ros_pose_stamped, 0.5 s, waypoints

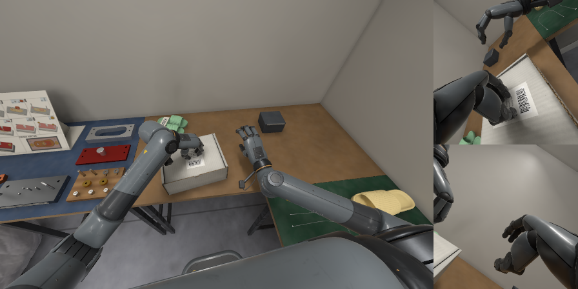R 521 -203 1003, 88 7 -47, 46 4 88, 49, tips 17 14 123, 27 80 124, 6 80 124, -16 80 121. L 531 2 940, 14 1 -99, -29 96 -3, 24, tips 22 -25 124, 25 -66 124, 6 -66 124, -14 -67 121. Base. Head -12 50. Camera 124 -16 1476, 63 -13 -77, -21 -98 0
right_pose: {position: {x: 0.5208, y: -0.2027, z: 1.0027}, orientation: {x: 0.578, y: 0.631, z: 0.379, w: 0.351}}
right_gripper: {position: 0.0494}
right_thumb: {thumb_x: 0.0172, thumb_y: 0.0137, thumb_z: 0.1232}
right_index: {index_x: 0.0265, index_y: 0.0797, index_z: 0.1243}
right_middle: {middle_x: 0.0056, middle_y: 0.0797, middle_z: 0.1243}
right_ring: {ring_x: -0.0156, ring_y: 0.0801, ring_z: 0.1208}
left_pose: {position: {x: 0.5308, y: 0.0017, z: 0.9401}, orientation: {x: -0.147, y: 0.987, z: -0.006, w: 0.071}}
left_gripper: {position: 0.0244}
left_thumb: {thumb_x: 0.0218, thumb_y: -0.0253, thumb_z: 0.1239}
left_index: {index_x: 0.0253, index_y: -0.0661, index_z: 0.1242}
left_middle: {middle_x: 0.0056, middle_y: -0.0661, middle_z: 0.1244}
left_ring: {ring_x: -0.0144, ring_y: -0.0671, ring_z: 0.1208}
base: {forward: 0.0000, left: 0.0000, turn_left: 0.000}
head: {pan: -0.209, tilt: 0.874}

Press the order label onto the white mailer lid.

right_pose: {position: {x: 0.5219, y: -0.2025, z: 1.0021}, orientation: {x: 0.578, y: 0.632, z: 0.379, w: 0.351}}
right_gripper: {position: 0.0498}
right_thumb: {thumb_x: 0.0173, thumb_y: 0.0135, thumb_z: 0.1232}
right_index: {index_x: 0.0261, index_y: 0.0799, index_z: 0.1243}
right_middle: {middle_x: 0.0056, middle_y: 0.0798, middle_z: 0.1242}
right_ring: {ring_x: -0.0151, ring_y: 0.0804, ring_z: 0.1208}
left_pose: {position: {x: 0.5712, y: 0.0045, z: 0.9365}, orientation: {x: -0.146, y: 0.986, z: -0.010, w: 0.074}}
left_gripper: {position: 0.0233}
left_thumb: {thumb_x: 0.0144, thumb_y: -0.0267, thumb_z: 0.1237}
left_index: {index_x: 0.0254, index_y: -0.0660, index_z: 0.1242}
left_ring: {ring_x: -0.0148, ring_y: -0.0670, ring_z: 0.1208}
base: {forward: 0.0001, left: 0.0000, turn_left: 0.000}
head: {pan: -0.207, tilt: 0.872}
